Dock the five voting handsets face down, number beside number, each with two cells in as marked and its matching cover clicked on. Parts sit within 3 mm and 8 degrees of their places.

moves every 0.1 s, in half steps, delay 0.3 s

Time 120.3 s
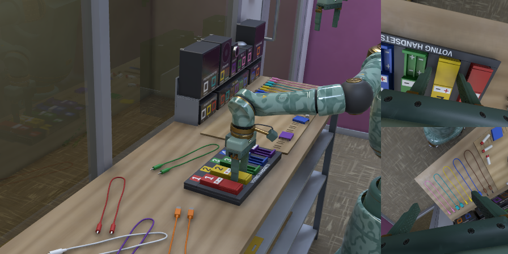C524 R642620767500600500423500436110e711575784 L540686572500600500452500412053e609617556

L500482500
L500470503
L506472517
L511484537500502500500e501504499
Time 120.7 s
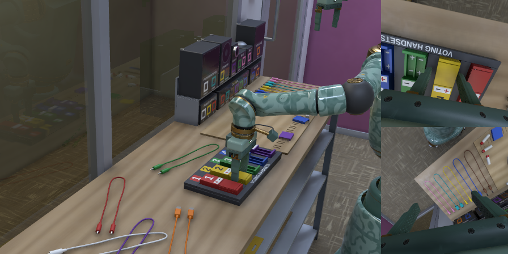C524 R642620767500600500423500436110e711575784 L539684572500600500452500412053e610617556

L518494569500504500500e499502501
L525498599500506500472e489502506
L529498620501506499500e479498513
L532498626501506499500
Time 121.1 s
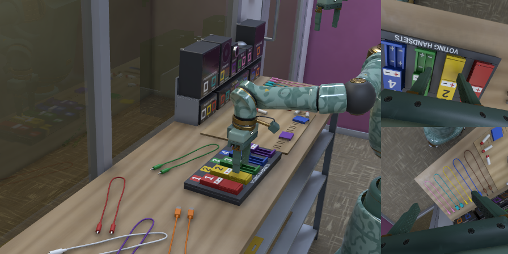C524 R642620767500600500423500436110e711575784 L542681582499600500450500413051e610617556

L532500629501506499500
L532500629500508500500
L532500629501508499500
L532500629501506499500
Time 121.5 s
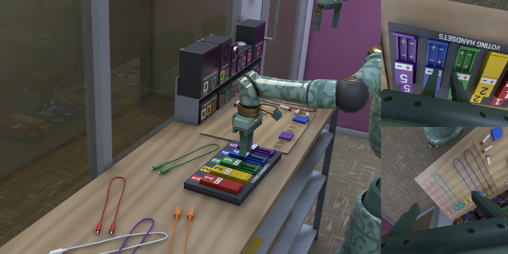C524 R642620767500600500423500436110e711575784 L549681608500600500446500416025e605616559

L532500629501506499500
L532498629500508500500
L534498627500508500500e435492582
L532500626503506500500e439486589
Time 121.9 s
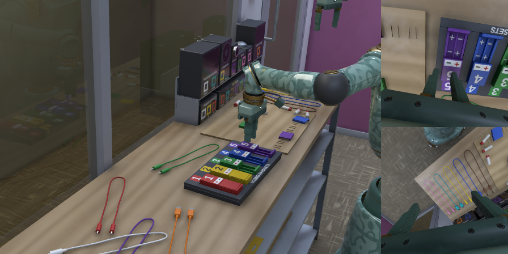C524 R642620767500600500423500436110e711575784 L555681631500600500443500418025e593615570

L531498627503506500500
L531500627501506499500
L531498627501506499500
L531498627501506501500
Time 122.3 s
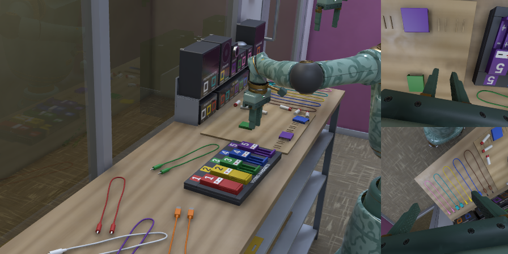C524 R642620767500600500423500436110e711575784 L562681661500600500438500421025e580613588

L532498626501506501500
L531500625500508500500
L529504620501508499500
L525508610503506500500
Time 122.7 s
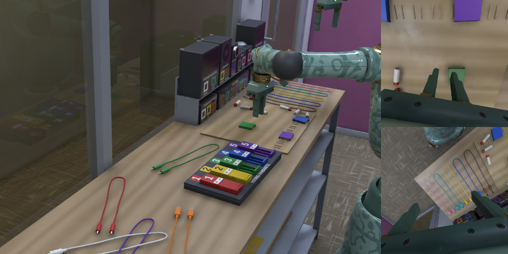C524 R642620767500600500423500436110e711575784 L568681684500600500436499424025e572612613

L520514582
L513518552501502501500
L506514523
L501504507
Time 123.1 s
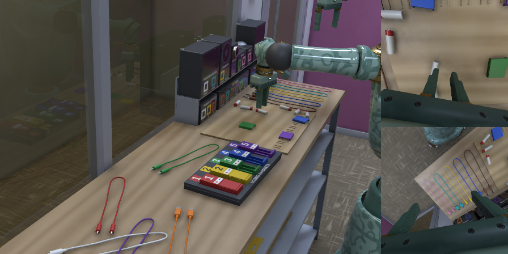C524 R642620767500600500423500436110e711575784 L574683706500600500432500426025e572613635

hold
hold
hold
hold
L500500497
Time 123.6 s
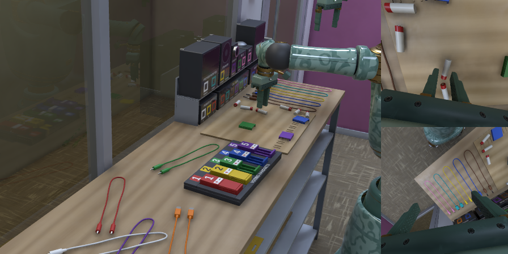C524 R642620767500600500423500436110e711575784 L575684709500600500432500427025e573614638

hold
L500500497
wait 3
L501510499
L501520499500502500500
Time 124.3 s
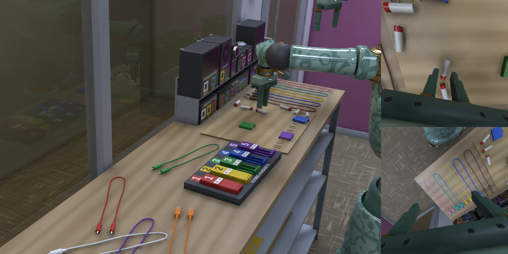C524 R642620767500600500423500436110e711575784 L575685709500600500432500427025e573614638

L501522499
L501516499
L501512499
L501508499
L500502500
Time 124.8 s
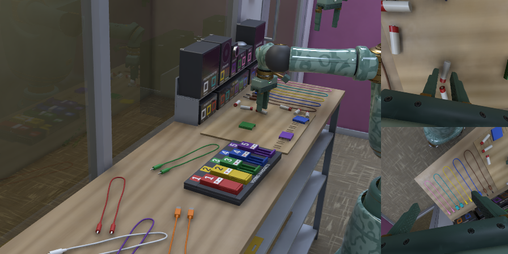C524 R642620767500600500423500436110e711575784 L575689709500600500431500427025e573617638

hold
L500498500500500500483
hold
hold
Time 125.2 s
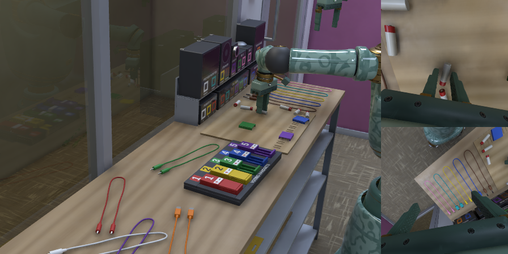C524 R642620767500600500423500436110e711575784 L575690709500600500431500427025e573618638

hold
hold
L501498499500500500495
L501498499500500500504
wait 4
L500476500
L500454497
L497450483
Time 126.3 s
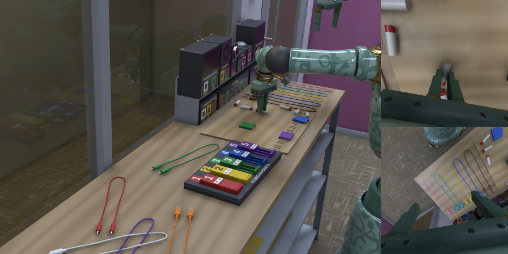C524 R642620767500600500423500436110e711575784 L575690709500600500431500427013e573618638

L494466460500498500500
L486480429500496500500
L479488400500494500500
L476494380500492497500
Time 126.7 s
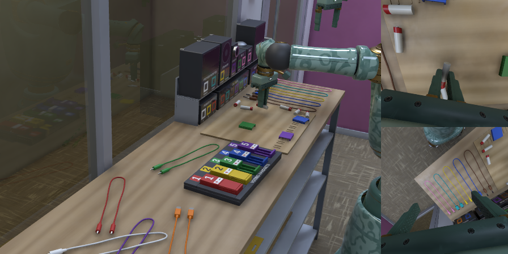C524 R642620767500600500423500436110e711575784 L574682706500600500431500427013e572613633

L475498373499492499500
L473500371499492499500
L473500371499494499500
L473498368500494500500
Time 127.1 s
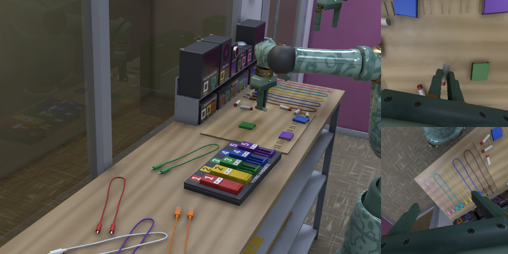C524 R642620767500600499423500436110e711575784 L569680682500600501435501424013e573612610

L473500368499492501500
L473500371497492500500
L472500370497492500500
L472500370500492500500
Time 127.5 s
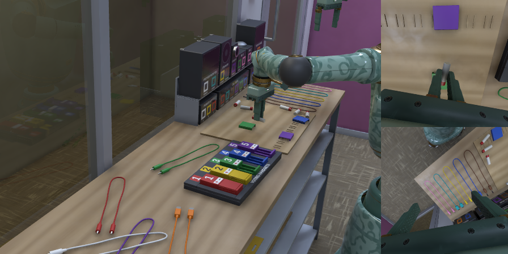C524 R642620767500600499423500436110e711575784 L564680659500600501439501421013e581613585

L472500370500492500500
L472500370497494500500
L472500370497494500500
Re500500500 L472500370499492501500e561510454
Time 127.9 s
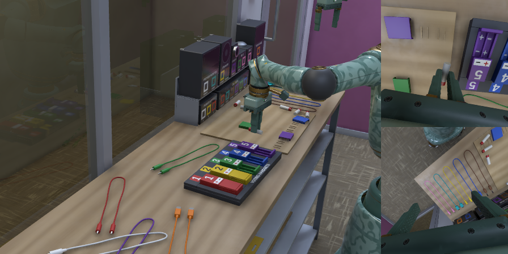C524 R642620767500600499423500436110e711575784 L557680629500600501444501417013e595615567

L472498370499492501500e557512461
L473500377499492501500e545510472
L478504390497494500500e535506479
L482508417499496501500
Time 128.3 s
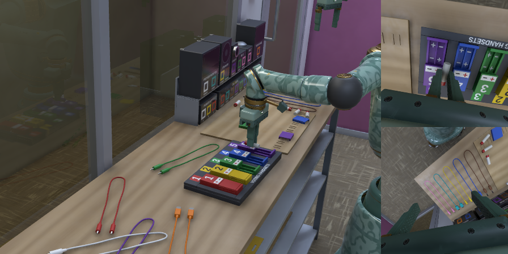C524 R642620767500600499423500436110e711575784 L551680606500600501448501415013e608617557

L489512449500498500500
L494508475
hold
L500498500499498501500
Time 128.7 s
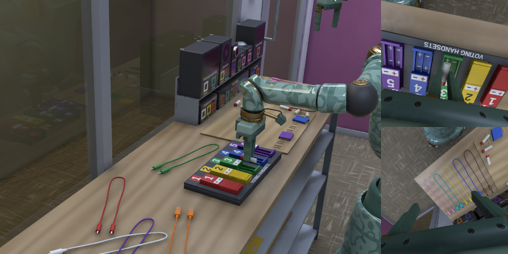C524 R642620767500600500423500436110e711575784 L547682584500600501451501413013e613617554

hold
L500500500500500500500
hold
hold
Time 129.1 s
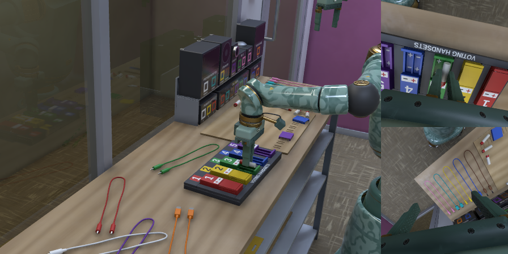C524 R642620767500600500423500436110e711575784 L547682583500600500452500412013e613617554

hold
hold
L501498501
L503498503
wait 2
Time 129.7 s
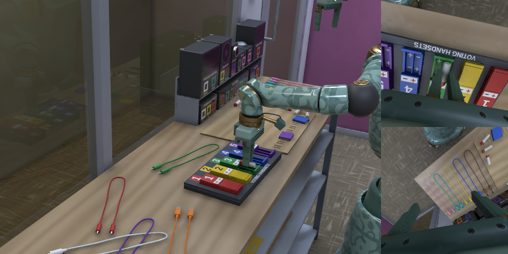C524 R642620767500600500423500436110e711575784 L547682584500600500451500413013e612617554

hold
L499500499
L499504499
L500512497
L501518499
L501518499
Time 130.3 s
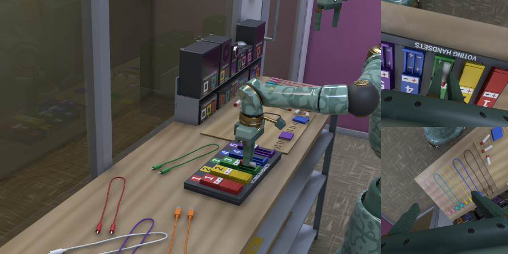C524 R642620767500600500423500436110e711575784 L546682584500600500451500413013e612617554

L503518500
L501516499
hold
hold
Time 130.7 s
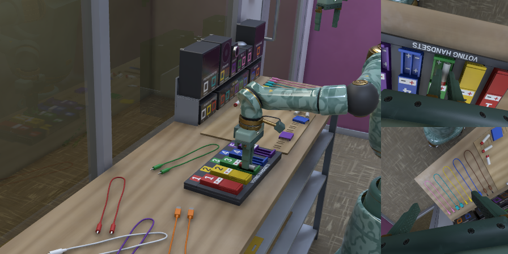C524 R642620767500600500423500436110e711575784 L546685584500600500451500413013e612617555

hold
L500500500
hold
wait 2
L501500499500500500510
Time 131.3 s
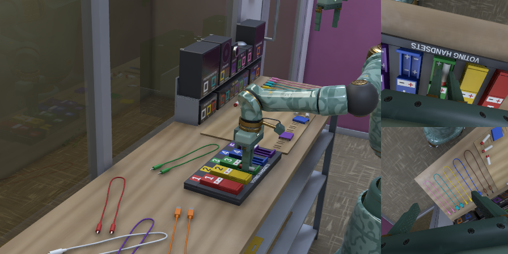C524 R642620767500600500423500436110e711575784 L546686584500600500451500413013e612617555

L501500499500500500506
hold
hold
L500494500
L500484500
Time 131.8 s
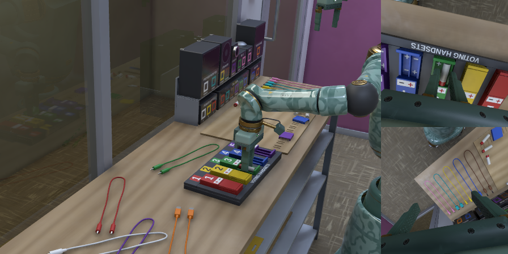C524 R642620767500600500423500436110e711575784 L546686584500600500451500413019e612617555

L504478504
L511484514
L513496518
L507512513
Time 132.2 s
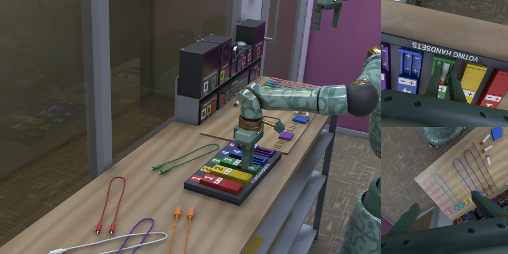C524 R642620767500600500423500436110e711575784 L547684584500600500451500413019e612617554

L501520504
L500518500
L503518500
L503514500
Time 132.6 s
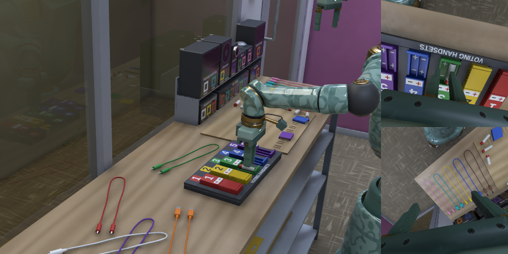C524 R642620767500600500423500436110e711575784 L548685586500600500451500413019e612617554

hold
hold
L503492500
L503474503
L501470518
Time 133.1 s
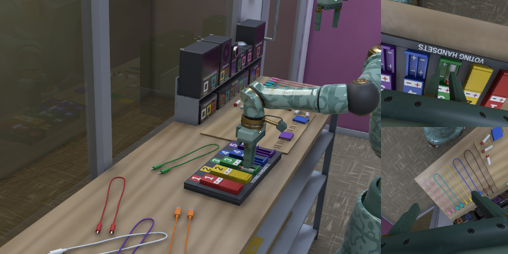C524 R642620767500600500423499436110e711575784 L548685586499600499452499413019e612617554

L506480540500498500500
L507492575500496500500
L508496605500496500507
L511498624500496500500
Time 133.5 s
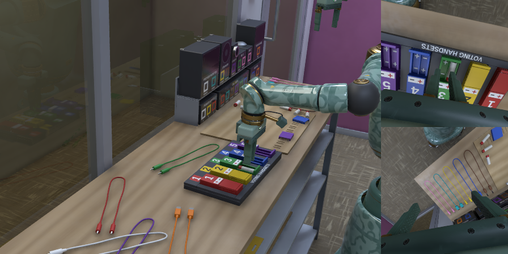C524 R642620767500600500423500436110e711575784 L549681589500600500452500413019e612616555

L514498630501494499500
L514500633501494499500
L512500632500494500500
L512498632500494500500e429494573
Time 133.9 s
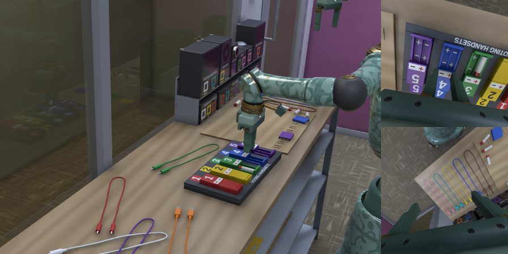C524 R642620767500600500423500436110e711575784 L551681614500600500455500411026e601615562

L514498633503494500500e430488586
L511496633501494501500e436488592
L512500632
L514500633501496499500
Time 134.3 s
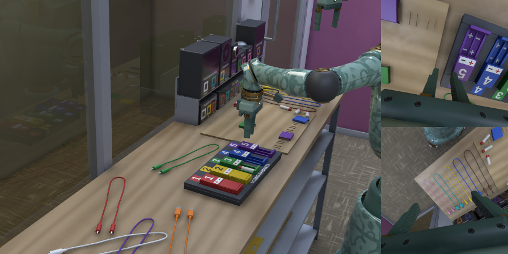C524 R642620767500600500423500436110e711575784 L553681639500600499459499409026e586614578

L512500632503494500500
L511498633501494501500
L511498633501494501500
L511500633501494501500
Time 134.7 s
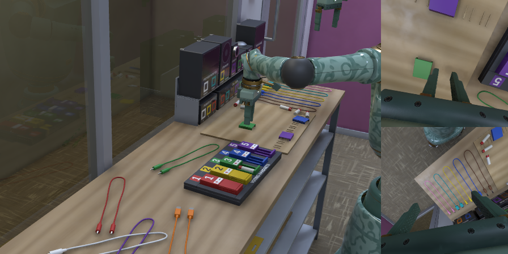C524 R642620767500600500423500436110e711575784 L556681666501600499462500408026e575613600

L512502632503494500500
L510504626503494500500
L510506617e515504617
L507514586501496501500
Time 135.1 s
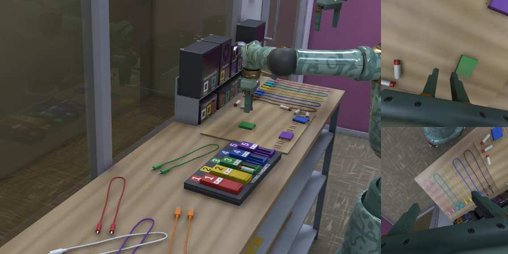C524 R642620767500600500423500436110e711575784 L560681697500600499467500406026e572613627

L503520554
L500516523
hold
hold
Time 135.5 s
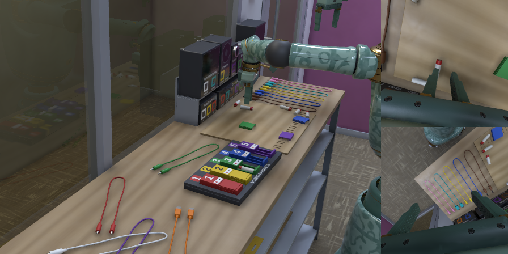C524 R642620767500600500423500436110e711575784 L562683715500600499469500405026e575615646

hold
hold
hold
L500500497
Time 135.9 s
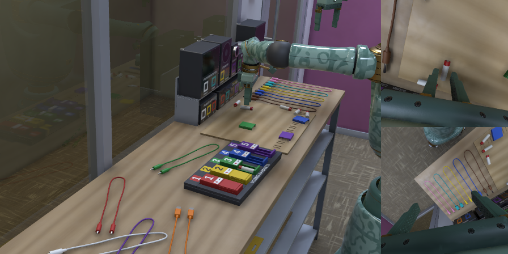C524 R642620767500600500423500436110e711575784 L561684717500600500469500405026e575615647

hold
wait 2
L500510500
L500520500
L501522499500502500500
